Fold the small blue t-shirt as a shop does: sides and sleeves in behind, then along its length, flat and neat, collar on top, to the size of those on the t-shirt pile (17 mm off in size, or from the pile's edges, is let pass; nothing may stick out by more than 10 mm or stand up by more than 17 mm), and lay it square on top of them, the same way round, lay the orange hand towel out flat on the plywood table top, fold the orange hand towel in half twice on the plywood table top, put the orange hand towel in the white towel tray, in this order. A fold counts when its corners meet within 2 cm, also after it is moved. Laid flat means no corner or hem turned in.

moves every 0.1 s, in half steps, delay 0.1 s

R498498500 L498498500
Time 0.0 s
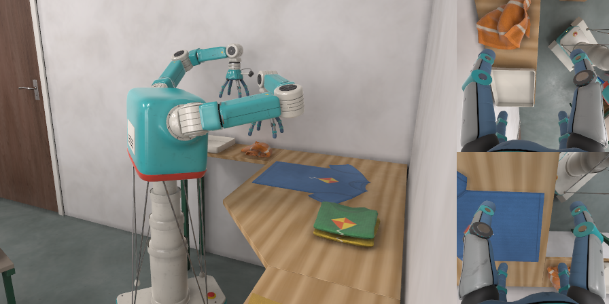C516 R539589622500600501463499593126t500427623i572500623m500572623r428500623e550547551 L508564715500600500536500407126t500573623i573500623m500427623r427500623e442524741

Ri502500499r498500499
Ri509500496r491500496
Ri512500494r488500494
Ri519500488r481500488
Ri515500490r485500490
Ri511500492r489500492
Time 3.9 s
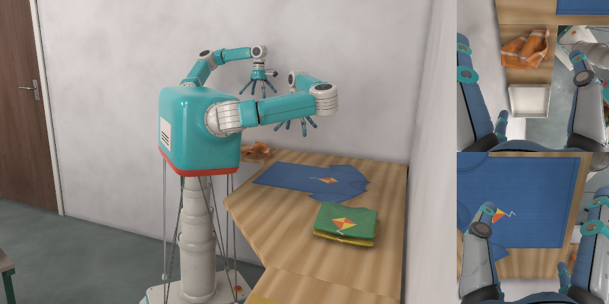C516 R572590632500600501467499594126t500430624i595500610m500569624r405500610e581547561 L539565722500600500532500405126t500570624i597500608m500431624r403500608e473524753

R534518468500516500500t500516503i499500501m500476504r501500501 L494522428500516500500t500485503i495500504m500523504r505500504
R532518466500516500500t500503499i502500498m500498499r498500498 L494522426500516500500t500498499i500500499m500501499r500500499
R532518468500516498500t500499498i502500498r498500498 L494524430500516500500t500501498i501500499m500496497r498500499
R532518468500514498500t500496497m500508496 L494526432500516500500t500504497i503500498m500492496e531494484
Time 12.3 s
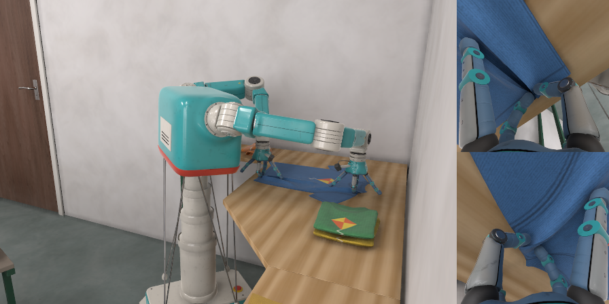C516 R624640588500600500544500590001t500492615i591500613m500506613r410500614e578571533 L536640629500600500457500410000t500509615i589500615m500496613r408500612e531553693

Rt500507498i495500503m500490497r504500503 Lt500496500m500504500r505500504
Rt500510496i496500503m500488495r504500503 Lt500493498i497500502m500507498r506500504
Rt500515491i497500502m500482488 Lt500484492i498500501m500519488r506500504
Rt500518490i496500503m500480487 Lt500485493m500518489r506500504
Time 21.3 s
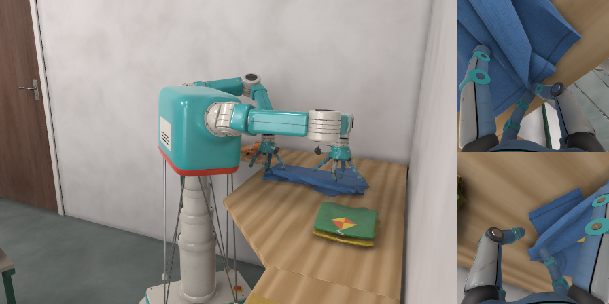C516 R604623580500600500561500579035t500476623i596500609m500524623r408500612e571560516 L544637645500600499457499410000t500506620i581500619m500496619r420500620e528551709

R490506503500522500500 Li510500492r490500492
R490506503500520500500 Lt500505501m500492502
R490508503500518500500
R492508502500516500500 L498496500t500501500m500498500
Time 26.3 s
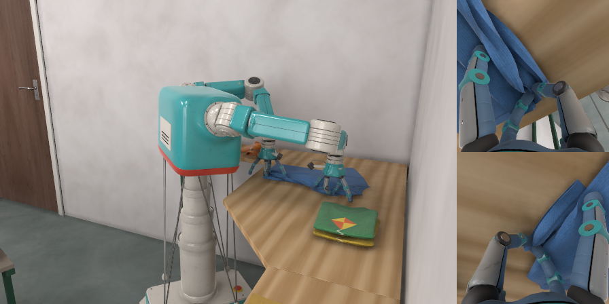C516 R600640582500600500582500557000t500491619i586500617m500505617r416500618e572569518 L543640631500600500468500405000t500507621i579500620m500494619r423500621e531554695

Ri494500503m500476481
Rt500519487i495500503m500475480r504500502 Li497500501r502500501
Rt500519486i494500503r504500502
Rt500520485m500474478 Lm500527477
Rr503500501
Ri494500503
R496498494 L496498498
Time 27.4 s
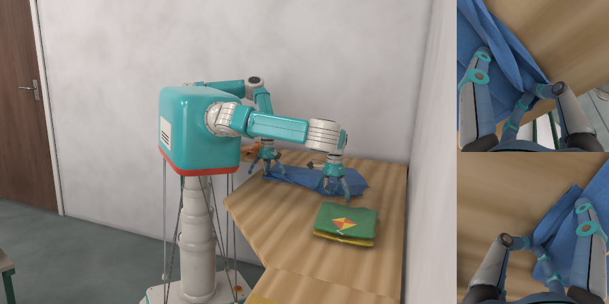C516 R598638578500600500582500557000t500492620i577500621m500506619r424500622e569566514 L541638629500600500465500406000t500507620i576500621m500494619r425500622e531552694

R482470471 L487470483500506500500
R483466475500498500500 L489468485500508500500
R485464477500498500500 L489466487500510500500
R485462481500498500500 L491464489500510500500
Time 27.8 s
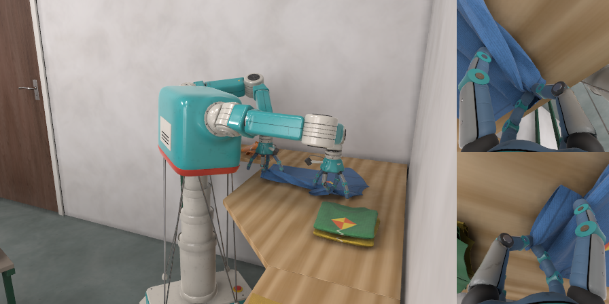C516 R595631572500600500581500559000t500492620i576500622m500506619r424500622e565561508 L539631626500600500460500408000t500507620i576500621m500494619r425500622e531549692

R485462487 L494464494500510500500
R488460491 L496462498500510500500
R490458493 L498462500500510500500
R490454497e492472496 L498460500500510500500
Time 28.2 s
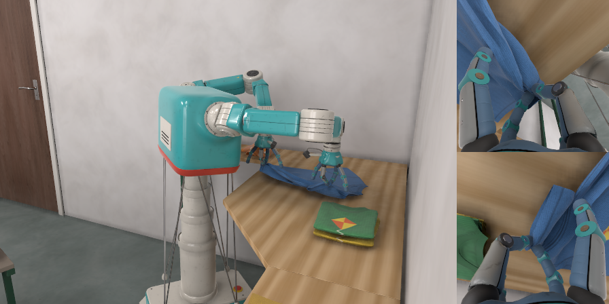C516 R593624570500600500581500559000t500492620i576500622m500506619r424500622e563558506 L538624625500600500454500411000t500507620i576500621m500494619r425500622e530546692

R490450497 L498458504500512500500
R490448497 L496454506500514500500
R490446497 L496452506500514500500
R492444500 L496452506500514500500
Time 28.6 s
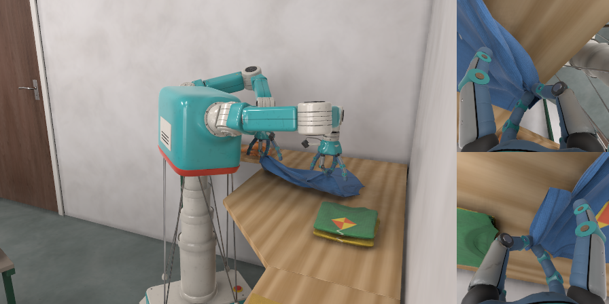C516 R591614569500600500581500559000t500492620i576500622m500506619r424500622e561552504 L538616626500600500446500416000t500507620i576500621m500494619r425500622e529541695

R494440502 L496450508500514500500
R492438504 L495448510500516500500t500480484
R492436504 L493446512500516500500
R494440504 L493450512500514500500
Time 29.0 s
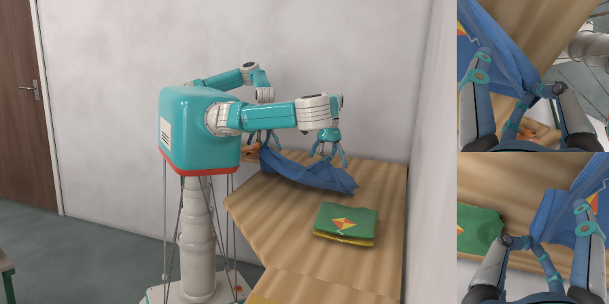C516 R589601570500600500581500559000t500492620i576500622m500506619r424500622e559548504 L537605628500600500436500423000t500507620i576500621m500494619r425500622e527536698

R496452504 L493462510502512500500
R498470504 L496476506502508500500
R498486502 L498488502e496492502
Le496492502
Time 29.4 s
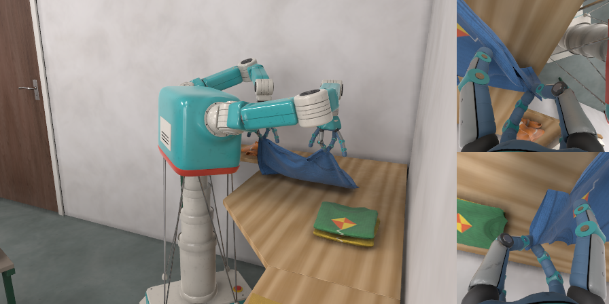C516 R589593571500600500581500559000t500492620i576500622m500506619r424500622e559545505 L536598630500600500431500428000t500507620i576500621m500494619r425500622e526532700

hold
hold
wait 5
R498496500
R496486496502502498500 L500490500500504498500
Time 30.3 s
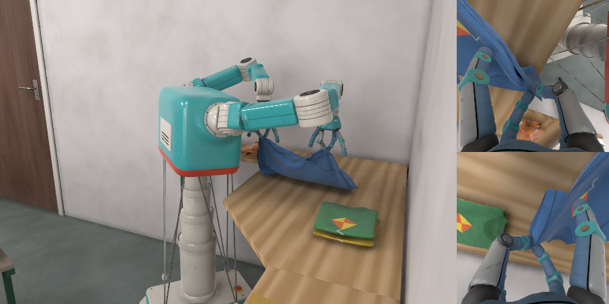C516 R589593571500600500581500559000t500492620i576500622m500506619r424500622e559545505 L536598630500600500431500427000t500507620i576500621m500494619r425500622e525531700

R495474490502504496500 L502480500500508498500
R489462483502506494500 L504468500502512498500
R485454479504508494500 L504462500502514496500
R483450477504510494500 L504458500502516496500
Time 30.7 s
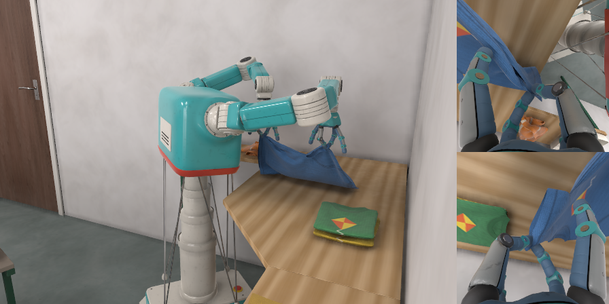C516 R588587568503600501583497556000t500492620i576500622m500506619r424500622e555542501 L537594630501600501426501432000t500507620i576500621m500494619r425500622e524529700

R479450477504510494500 L504458500504516496500
R479450477504508492500 L504460498504516496500
R479450477506508492500 L502460498502514496500
R477452479506508494500 L502460498502514498500
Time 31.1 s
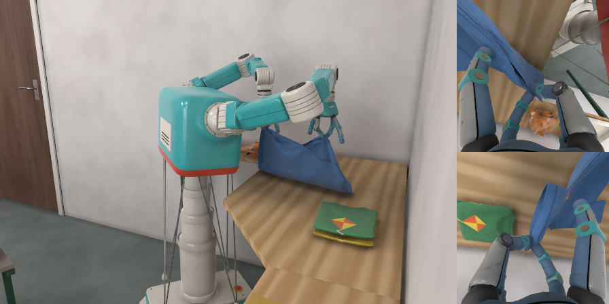C516 R584579564507600504586491551000t500492620i576500622m500506619r424500622e549539498 L538586630504600503420505440000t500507620i576500621m500494619r425500622e523526700

R475452481504508494500 L502460498502514498500
R475454481504508494500 L500462498502512496500
R473454480506508492500 L498462498502510496500
R471454482506506492500 L498462496502510496500
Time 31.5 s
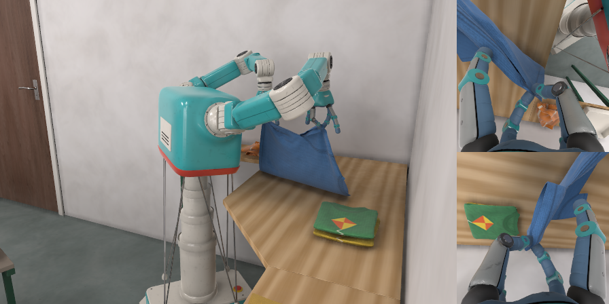C516 R580569559513599508588485545000t500493620i576500622m500506619r424500622e541536494 L539578630506600504414507449000t500507620i576500621m500494619r425500622e521523699

R471456484506506492500 L500462496502510496500
R469456482506506492500 L500464496502510496500
R465456482506506492500 L498464496502510496500
R463456482506506492500 L496462496502510496500
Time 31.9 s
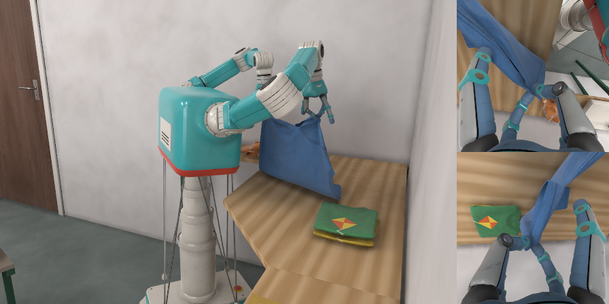C516 R574560556519597512589478540000t500493620i576500622m500506619r424500622e532535490 L539571629509599505411510456000t500507620i576500621m500494619r425500622e520520698

R463458482506506494500 L494462496502510496500
R463458482506506492500 L494464494502508496500
R461458482506506492500e467506488 L496466494502508496500
R457458480506504492500 L494466494502508496500
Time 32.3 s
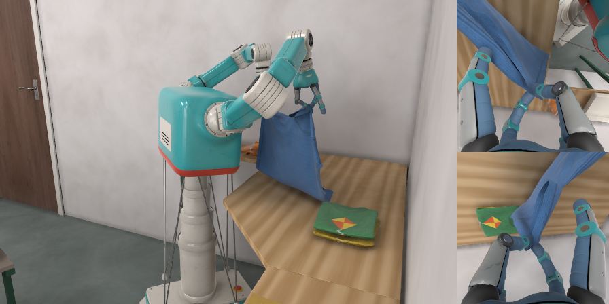C516 R565550552526595516589470534000t500493620i576500622m500506619r424500622e522534487 L539562628513599506408514463000t500507620i576500621m500494619r425500622e517515696

R459462482506504492500 L494466494502506496500
R467470486504504494500 L494472494502504496500
R474476491504504496500 L496480494
R486486495 L498490498500502498500
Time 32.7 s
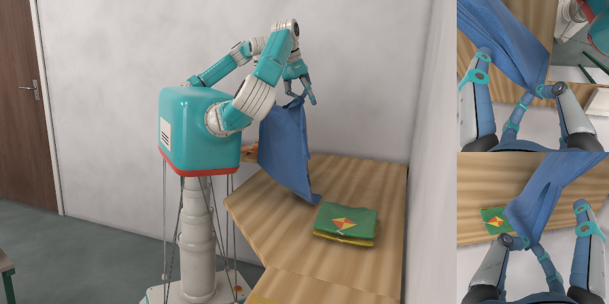C516 R557543548531593519588464530000t500493620i576500622m500506619r424500622e516536485 L538556626516599506407517467000t500507620i576500621m500494619r425500622e516513694

hold
hold
hold
hold
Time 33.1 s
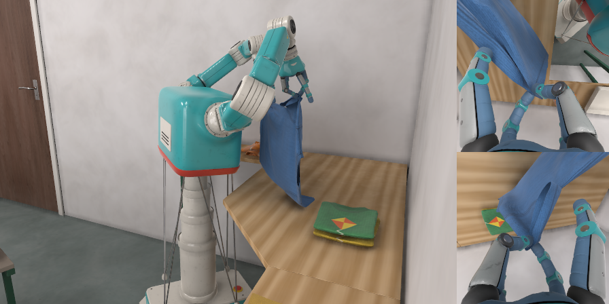C516 R556542548532593519589464529000t500493620i576500622m500506619r424500622e516536485 L538556626516598506407517467000t500507620i576500621m500494619r425500622e516513694

hold
L498496500
R498492500e492494498 L498492500
R498480498500500498500e482476499 L498480498e504492498
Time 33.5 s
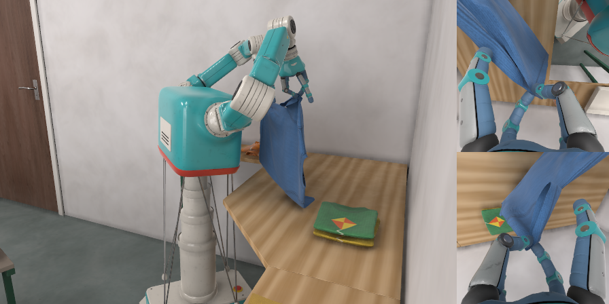C516 R556542548532593519589464529000t500493620i576500622m500506619r424500622e515535485 L538556626516598506407517467000t500507620i576500621m500494619r425500622e515512694

R498466498e474458501 L498466498e508484498
R498452500e476446501 L498454500e508476496
R498444500e486444503 L498446500e506470496
R498446500e490446503 L500446500e504468496
